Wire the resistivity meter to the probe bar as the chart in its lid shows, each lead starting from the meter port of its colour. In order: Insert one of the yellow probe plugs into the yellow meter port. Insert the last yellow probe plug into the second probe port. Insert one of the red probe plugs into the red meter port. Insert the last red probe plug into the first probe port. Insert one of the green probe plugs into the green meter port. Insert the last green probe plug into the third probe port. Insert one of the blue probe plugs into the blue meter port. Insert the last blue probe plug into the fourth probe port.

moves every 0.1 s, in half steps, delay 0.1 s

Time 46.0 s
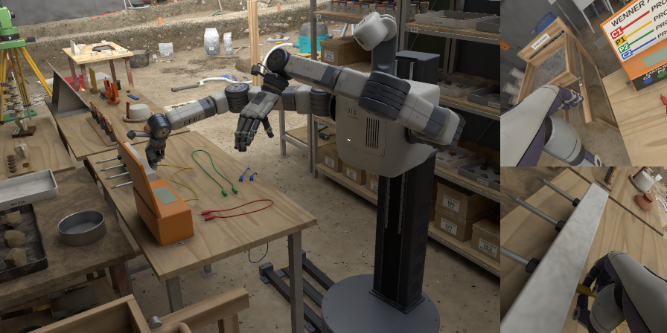C525 R392690670495599487458510590000t517535604i519557606m507544571r490540563l479539557e481628687 L496621559500600500577500563096t515512623i521394624m504394625r487393622l472396602e573581514

R485498472497496503500m500500497r500500497l500500498
R482500467494496503500i506476483m500500497r500500497l500500498
R481500462i506475481m500500497r500500497l500500498
R485500464499494501500
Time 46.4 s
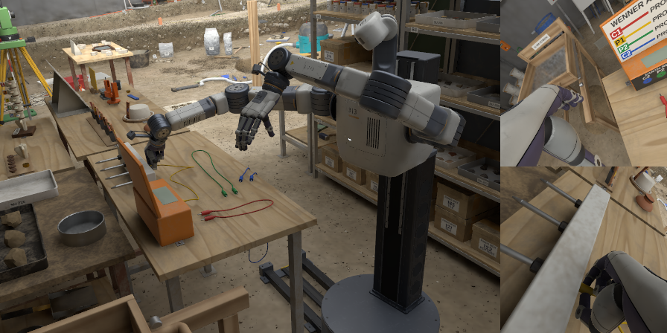C525 R391691668494599485457511590000t516539603i518559609m507544568r490540560l479540554e480628685 L497621559500600500577500563096t515512623i521394624m504394625r487393622l472396602e573581514

R489494468t506518490i507474478m500500497r500501498l500501498
R491492469t506520489i507473476m500500498
R491494469
R488496472i507473475m500499499r499501499l500501499
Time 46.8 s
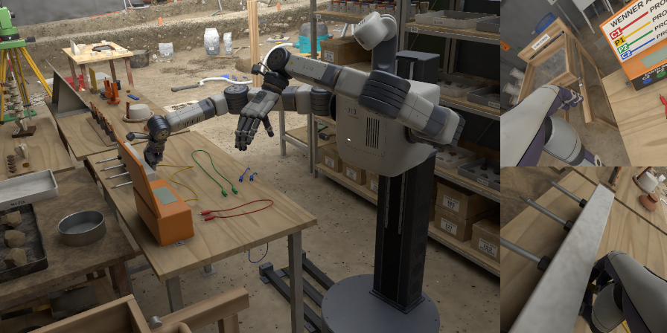C525 R391691667494599485457511589000t515543601i518554610m507547563r490541557l478541552e480629685 L497621560500600499577500563096t515512623i521394624m504394625r487393622l472396602e573581514

R491494486501498499500
R497494506503502497500
R499494513t507519489i507475475r500501499
R499492510504502498500
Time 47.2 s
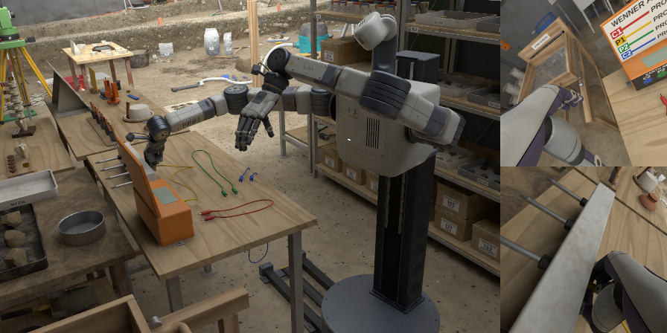C525 R391692667495599486457511590000t515543600i519552610m507547562r490542557l478542551e480629685 L497621558500600500577500563096t515512623i521394624m504394625r487393622l472396602e574581514

R499492507
hold
Rt505519490i506477478
Rt505516493i505480482m500499501r500500501
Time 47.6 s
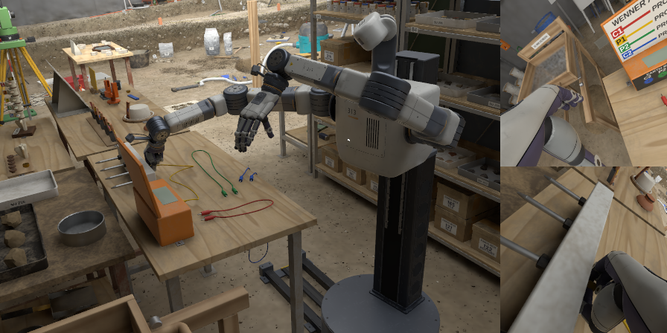C525 R391692667496599487458510590000t516544599i519551610m507546562r490542556l478542551e480629685 L496621558500600500577500563096t515512623i521394624m504394625r487393622l472396602e573581514

R497492509499500501500t503504501i502494491m500499504r500500503l500499501
Rt501490506i499510497m500496508r500498508l501498505
Rt501486507i498514497m500498507r500499505l501498508
Rt501484507i499513497m499500507
